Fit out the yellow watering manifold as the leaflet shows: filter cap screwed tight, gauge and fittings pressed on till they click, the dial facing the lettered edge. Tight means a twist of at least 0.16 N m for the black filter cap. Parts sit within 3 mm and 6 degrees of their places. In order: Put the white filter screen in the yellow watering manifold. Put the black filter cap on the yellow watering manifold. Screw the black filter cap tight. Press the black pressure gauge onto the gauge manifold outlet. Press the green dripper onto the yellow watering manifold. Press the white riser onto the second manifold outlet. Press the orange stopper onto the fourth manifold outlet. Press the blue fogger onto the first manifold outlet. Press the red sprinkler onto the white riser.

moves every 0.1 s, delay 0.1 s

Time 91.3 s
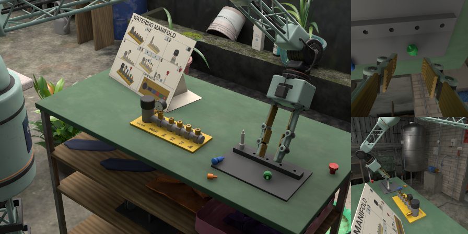C531 R576722568468579447569481430054e511583598

R501502505492484510500
R500502505492485510500
R500502505492484510500
R500502505493484510500
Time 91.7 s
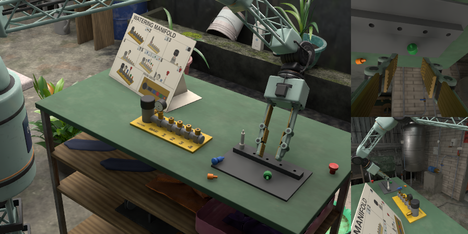C531 R576722570470570435583486446051e511590607

R499502503493484510500
R500503502493485510500
R500503502493486508500
R500503500495490506500
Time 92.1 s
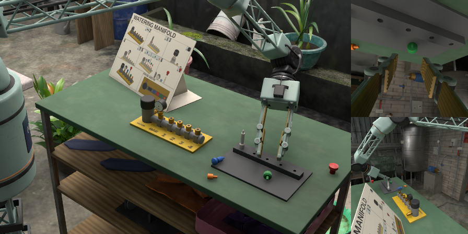C531 R577723571477558422595496469051e511595614

R499504499496493504500
hold
hold
R500500500500500500500
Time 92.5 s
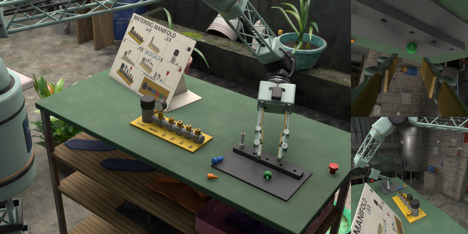C531 R576725571481553418597500478051e510598618

R500500500
R500501500500500500489
R500504497
R500509494
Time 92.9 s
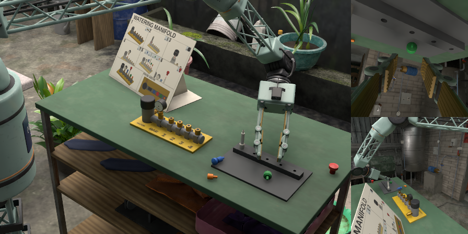C531 R576725571481554418597500478050e510598618

R499515490
R498518488
R498518489
R498516491500499500500
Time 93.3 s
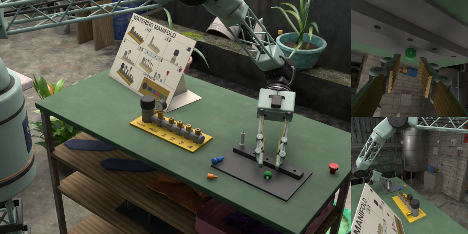C531 R576731567481553418597500477040e511601616

R498511494
R499507496
hold
hold
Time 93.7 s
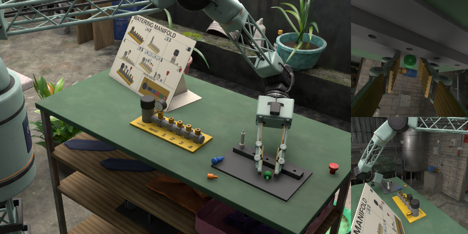C531 R575735564481553417598500478040e512605615

R500500500500500500460
hold
hold
hold
hold
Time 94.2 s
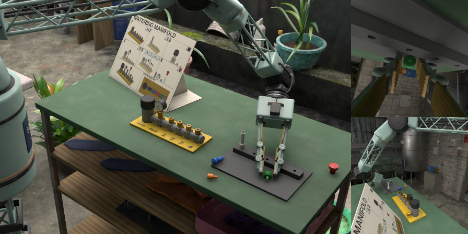C531 R575735564481553417598500478025e512605615

hold
hold
hold
R499492500
R498484501502499499500
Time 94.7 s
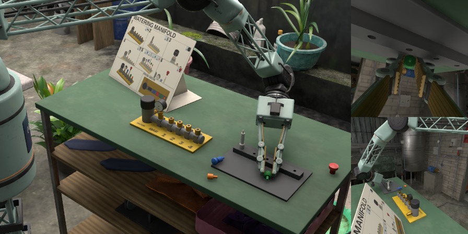C531 R575735564481553417598500478024e512605615

R494479505507498497500
R489480508512496496500
R485481512515496494500
R482483514518497494500
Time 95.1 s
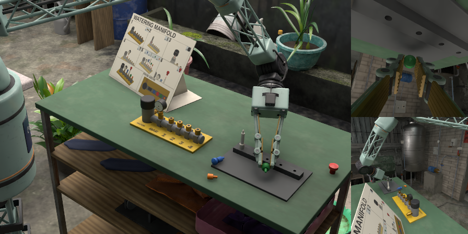C531 R572728566489561422599497484024e509589614

R479484517520498494500
R476485518521499494500
R474485520521500494500
R472486521521500494500
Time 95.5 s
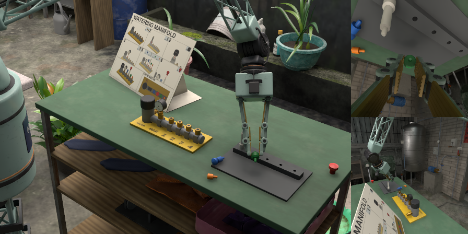C531 R563721574501579438599489487024e501560611

R470487522521501494500
R469488523521502494500
R468489524522502495500
R468490524521503496500
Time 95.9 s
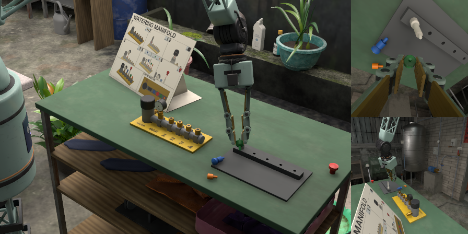C531 R551716583511591461597481484024e489537605

R467491524521504496500
R467492524521504496500
R467494524521504496500
R467496523521505496500
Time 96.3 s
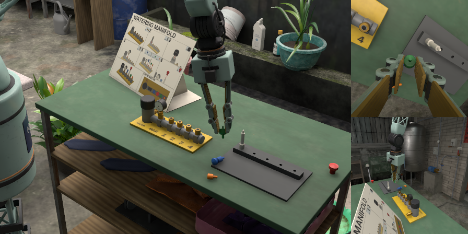C531 R539713592517597483595479476024e480522599

R468499521521506497500
R466502521521507497500
R464505521520507497500
R470504520520507496500
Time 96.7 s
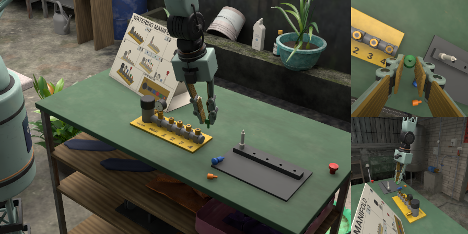C531 R526710603524597510590481461024e475514592

R471505518520508498500
R477505517520508498500
R480506515520508499500
R484507513519509499500
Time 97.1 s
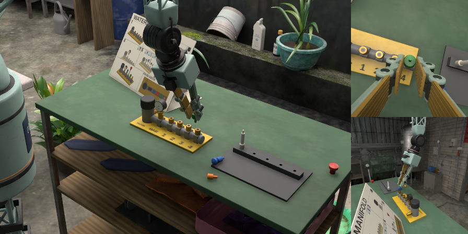C531 R515711610531590529584489446024e477516586

R488508510516508500500
R492510506511505500500
R496510503506502501500
hold
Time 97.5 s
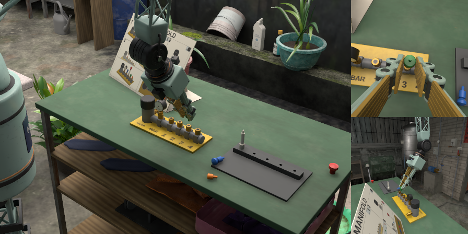C531 R510714614535584542578499437024e484524579

hold
R501500499500500500500
hold
R501502500
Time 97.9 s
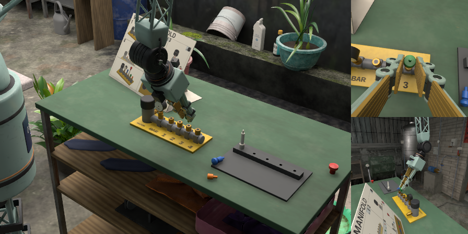C531 R510715614535583543578500437024e485526578

R500505500
R501508500
R501508499
R500506499
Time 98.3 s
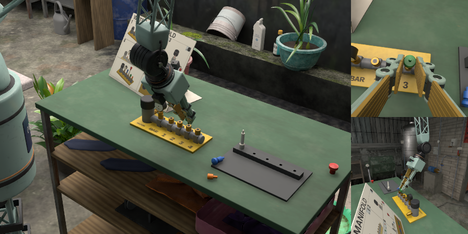C531 R510717614535583543578500437024e487528578

R500506500
R500507500
R500507500
R500507499
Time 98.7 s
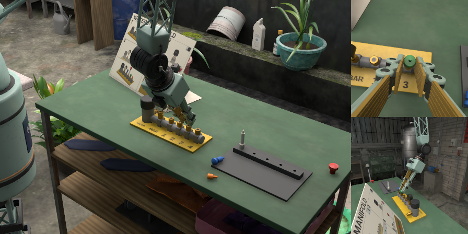C531 R510719614535583543578500437024e489531578

R501508501
R501507501
R501507501
R501508501
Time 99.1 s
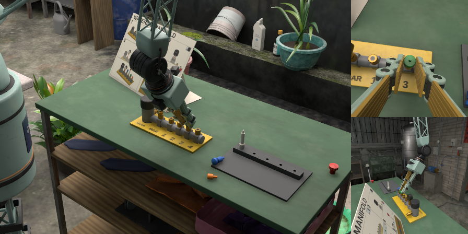C531 R510721614536583543578499437024e491533578

R502509502
R502510502
hold
R502507501
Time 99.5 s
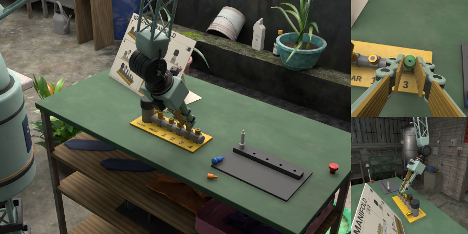C531 R510721614536583544578500437024e491534577

R501503500
R500500500
R500498500
hold
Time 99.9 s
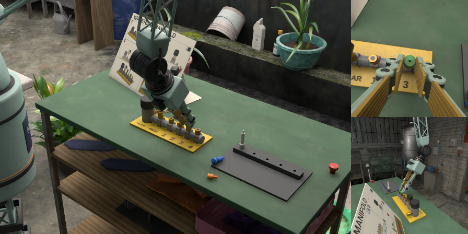C531 R510721614535583543578500437024e491534578

hold
R500498500500500500514
hold
hold
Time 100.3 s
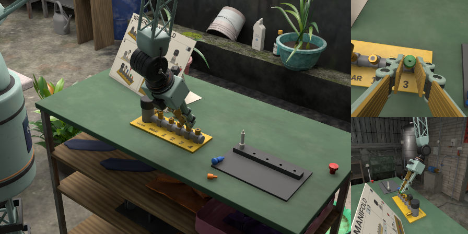C531 R511721614535584543578500437028e490533578

hold
R500497499
R499492498
R503485494501503498500
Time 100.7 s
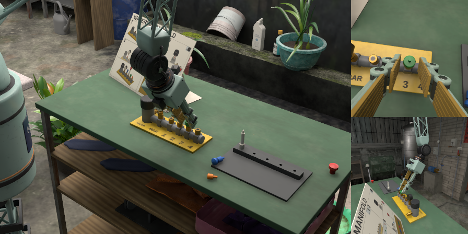C531 R510721614535584543578500437038e490532578

R512480489504508495500
R523481483506512492500
R532485479507514491500
R540491477507515490500
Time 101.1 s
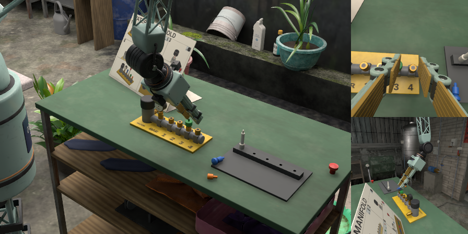C531 R515713610544579542571498430038e487528574

R546494475507515490500
R547498475507515490500
R548500476507516489500
R544503479506516489500
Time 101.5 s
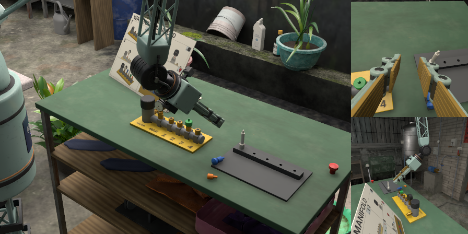C531 R535710599563568538553499415038e490534566

R537506483505515490500
R528508489504512491500
R519509494503509493500
R511507498
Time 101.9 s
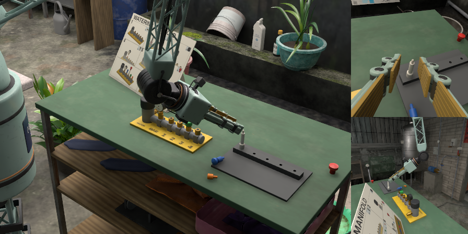C531 R549713593575558531538500408038e497545565

hold
hold
R500501500500501499500
R500501500
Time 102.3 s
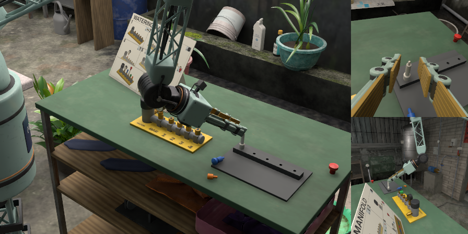C531 R551714592578556529535500406038e500549567

hold
hold
R503504501500500500488
R506509502
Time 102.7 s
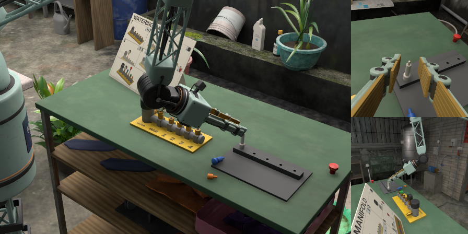C531 R551714592578555529535500406038e500550567

R509516504
R510519504
R510519504
R509515503
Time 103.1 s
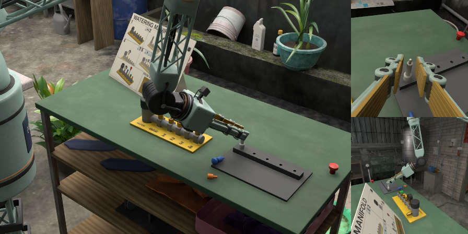C531 R554720594578555529535500406026e503556568

R506510502
R504506501
R501502500
hold
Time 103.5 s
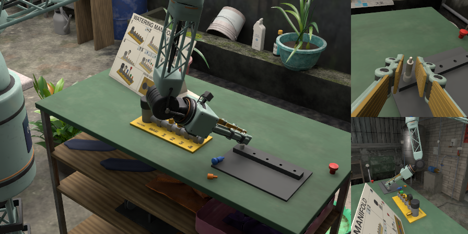C531 R557725595578555529535500406026e505561569

R500500500500500500474
hold
hold
hold
hold
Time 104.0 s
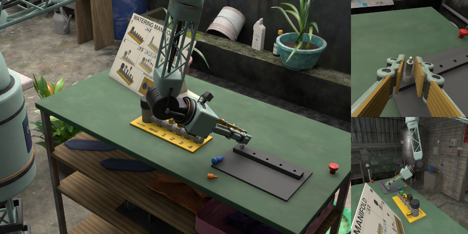C531 R557725595578555529535500406014e505561569

hold
hold
hold
R500494500
R499485501500501500500
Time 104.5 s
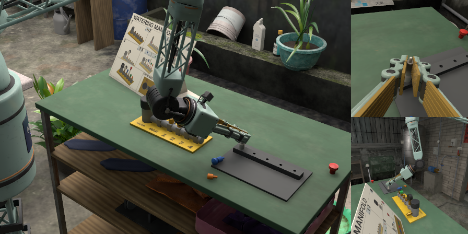C531 R557725595578555529535500406010e505561569

R495471503500502501500
R489460507500505501500
R480460512500511500500
R472467517499516500500
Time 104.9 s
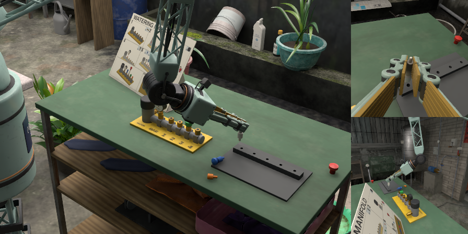C531 R554712596579555526531501405010e500550573

R468477519498519499500
R466483519498518499500
R467487519498517499500
R467491519499517500500
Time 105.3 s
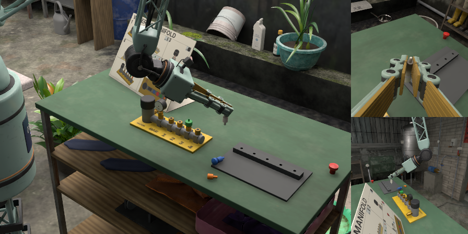C531 R540702604583556508509501400010e493539597

R466493520499516500500
R465496519498516500500
R466498519498516500500
R466500520498516500500
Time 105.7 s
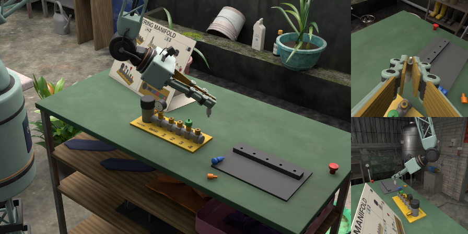C531 R527699611582556492490502401010e484537625

R467503519498517500500
R467506519498517500500
R468509519498518501500
R470514517498519501500
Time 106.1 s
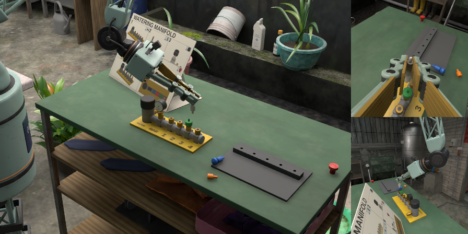C531 R513701619579556475469501405010e471538653

R474519514499517501500
R483520509499511501500
R492516505
hold
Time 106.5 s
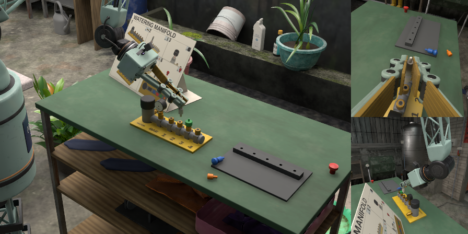C531 R505707624573555459452500412010e459544673

R499503501501500501500
hold
hold
R500503499
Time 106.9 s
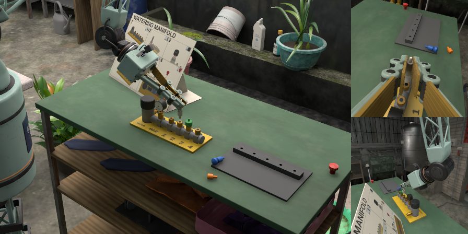C531 R504709624572556460451500413010e459546674

R499505499
R499507500
R499507500
R500507500
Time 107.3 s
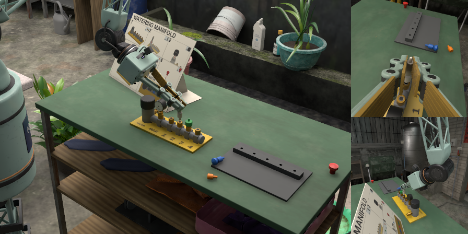C531 R504711624572556460451500413010e460548674

R500507500
R500506500
R500506500
R500507500
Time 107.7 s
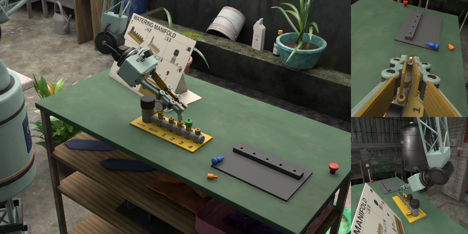C531 R504714624572556459451500413010e461551676

R500507500
R500507499
R501506499
R502507499
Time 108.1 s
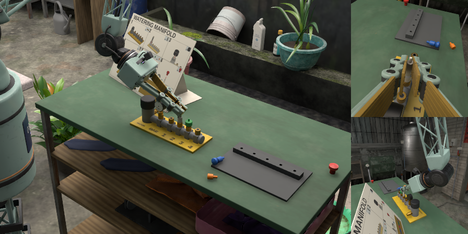C531 R504715624573555460452500412010e462554676

R502508499
hold
hold
R501504500
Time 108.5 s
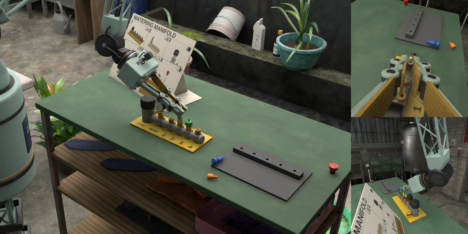C531 R504716624573556460451500413010e463554676

R500501500
R499499500
hold
R500498500
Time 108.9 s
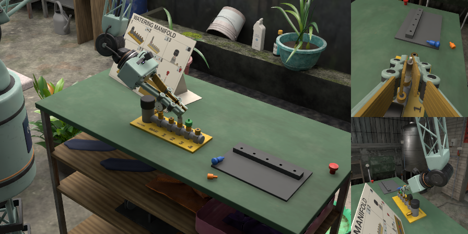C531 R504716624573556460452500413010e462553676

hold
hold
R499498500500500499514
hold
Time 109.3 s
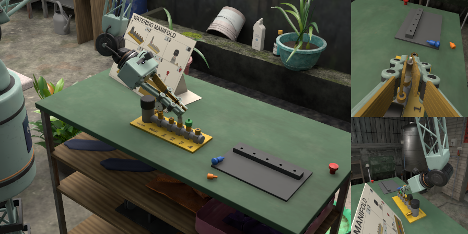C531 R504716624573556460452500413010e463553676

R499499500500500500500
hold
R499497501
R496491503
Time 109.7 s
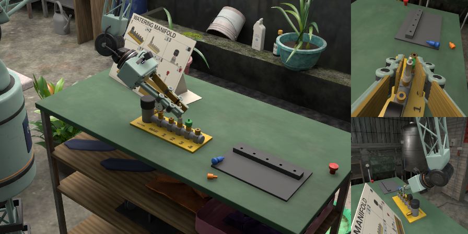C531 R504715624573556460452500413024e462553676

R494482504
R495473504500500501500
R502473495501498503512
R513482480502495505500
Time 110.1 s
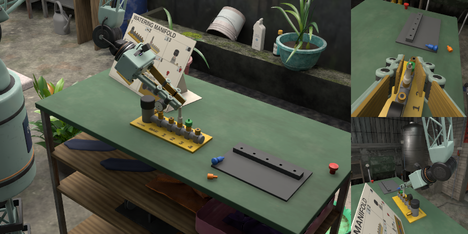C531 R502707626573556460452500412024e458545675

R522492468503493507518
R522498463503493507500
R519502461503494507500
R517507459502494506500
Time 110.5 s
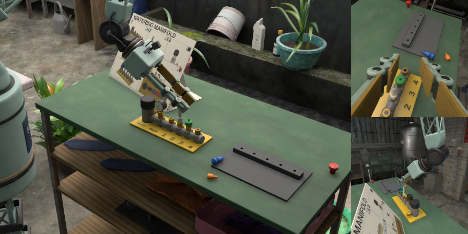C531 R509703615571563467459499409044e466534654

R517509458502494505500
R516510458503494505500
R515512458503494505500
R514513457503494505500
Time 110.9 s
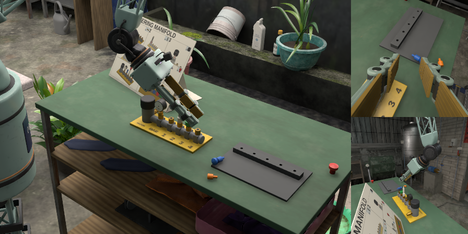C531 R517707596567570475467498406044e479532628

R513515457503494505500
R512516457503494506500
R511518457503494506500
R509521457503493507500
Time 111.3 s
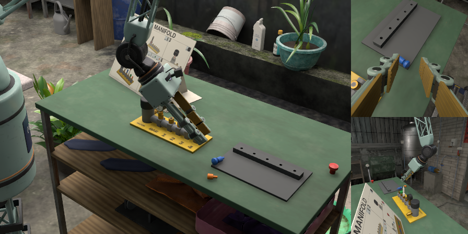C531 R522714579563576482475498403044e488533600

R506524458503493507500
R502523467503494506500
R498519480503496504500
R497511492
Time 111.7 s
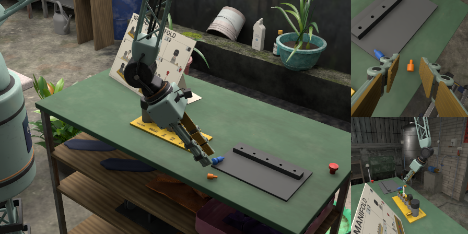C531 R524723563557581490483500401044e493537573

hold
hold
R500500500
R500500500500500500488
R501504500
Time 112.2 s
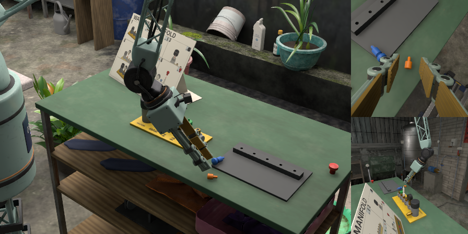C531 R523725562557582491484501401044e494539568

R503509499
R506515499
R507519499499500501500
R507520499
